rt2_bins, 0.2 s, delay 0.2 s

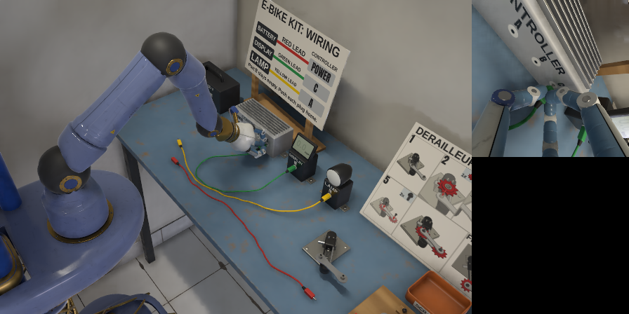R 651 -4 894, 75 -6 -66, 26 -89 37, 2, tips 0 -14 145, 1 0 139, -10 6 145. Base. Camera -111 -826 1882, 46 57 -68, 79 -62 1

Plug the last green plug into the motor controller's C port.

0 132 128 127 128 128 128 239 128 128 128 128 129 129 128 128 128 128 128 128
